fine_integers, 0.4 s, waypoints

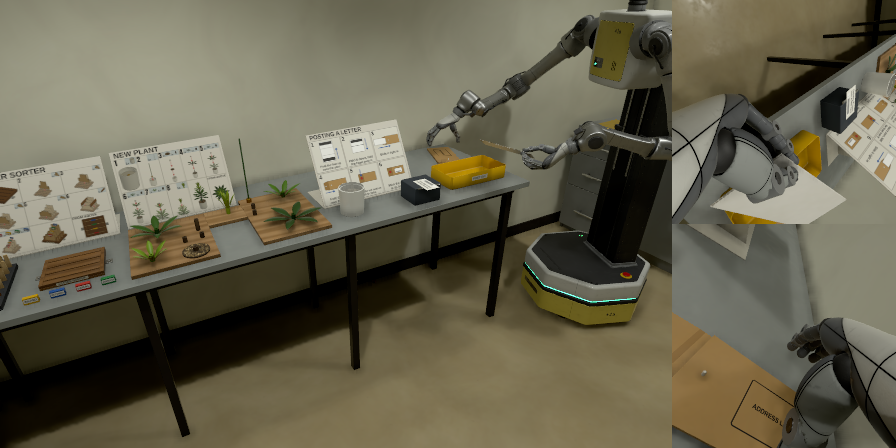R 712 -248 830, 1 -6 -100, 100 -1 1, 104, tips 8 -21 127, 25 123 128, 6 124 129, -11 124 124. L 541 254 937, 73 -67 8, -39 -32 86, 0, tips 18 -45 133, 25 -59 134, 7 -58 134, -11 -70 130. Base. Camera 1349 1839 1530, -3 -88 -47, -100 6 -5
71185,-24810,82976,21966,21829,-564,10370,756,-2102,12663,2488,12315,12818,637,12377,12881,-1137,12415,12450,54109,25352,93688,15727,2395,10797,0,1770,-4455,13257,2535,-5851,13428,651,-5811,13359,-1057,-7039,13028,0,0,0

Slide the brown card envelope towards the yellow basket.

71948,-22729,83026,22045,21733,-557,10370,738,-2117,12652,2484,12363,12754,635,12428,12831,-1129,12454,12522,54044,25352,93734,15727,2383,10805,0,2085,-5916,12694,2318,-4831,13004,598,-5088,12978,-1113,-7088,12987,-820,-2528,81
